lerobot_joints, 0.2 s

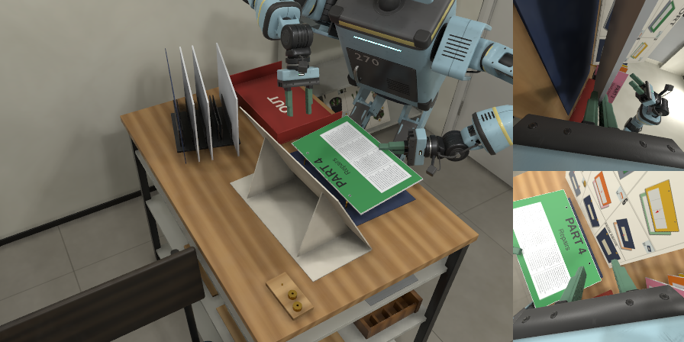R joints 150 23 -108 91 -73 60 10, 590 -34 200, 30 30 -91, 81 -58 8, 47. L joints -32 111 25 128 72 30 -87, 453 186 77, 50 -85 -13, 14 -8 99, 5. Torso joints 334. Base. Camera 1614 572 1020, -60 -45 -66, -60 80 0
{"right_j1.pos": 150.3, "right_j2.pos": 22.8, "right_j3.pos": -108.2, "right_j4.pos": 90.7, "right_j5.pos": -72.6, "right_j6.pos": 60.3, "right_j7.pos": 9.6, "right_grip.pos": 43, "left_j1.pos": -32.3, "left_j2.pos": 111.1, "left_j3.pos": 25.0, "left_j4.pos": 128.0, "left_j5.pos": 72.0, "left_j6.pos": 29.5, "left_j7.pos": -87.1, "left_grip.pos": 4, "t1.pos": 334.2, "forward.pos": 0.0, "left.pos": 0.0, "turn_left.pos": 0.0}

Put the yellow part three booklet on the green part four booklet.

{"right_j1.pos": 153.8, "right_j2.pos": 29.1, "right_j3.pos": -110.1, "right_j4.pos": 95.7, "right_j5.pos": -76.4, "right_j6.pos": 59.8, "right_j7.pos": 9.7, "right_grip.pos": 24, "left_j1.pos": -34.0, "left_j2.pos": 112.7, "left_j3.pos": 26.7, "left_j4.pos": 126.9, "left_j5.pos": 73.8, "left_j6.pos": 30.5, "left_j7.pos": -88.3, "left_grip.pos": 0, "t1.pos": 334.9, "forward.pos": -0.1, "left.pos": 0.0, "turn_left.pos": 0.0}
